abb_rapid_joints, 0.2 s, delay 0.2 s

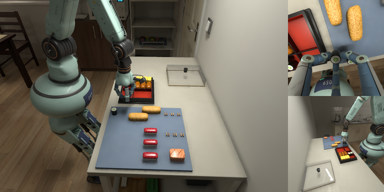R joints 22 14 132 5 28 109, 313 -137 85, 0 -1 -100, -71 -71 1, 25, tips 0 -21 145, 17 10 145, -17 10 145. Torso joints 291. Base. Camera 424 -834 641, -2 79 -62, 100 3 0
MoveAbsJ [22.4,14.2,131.9,4.5,27.7,108.8], vmax, fine, tool0;
g_MoveTo 24.5;
Set_thumb [0.0,-21.2,145.3];
Set_index [17.2,9.9,145.0];
Set_middle [-17.1,9.8,145.2];
Set_torso [290.8];
Set_base [0.0,0.0,0.0];

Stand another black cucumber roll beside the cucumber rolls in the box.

MoveAbsJ [7.6,11.8,135.4,1.8,26.1,125.9], vmax, fine, tool0;
g_MoveTo 9.6;
Set_thumb [0.0,-14.2,142.5];
Set_index [8.2,4.7,140.7];
Set_middle [-8.2,4.5,140.7];
Set_base [-0.2,0.1,0.0];
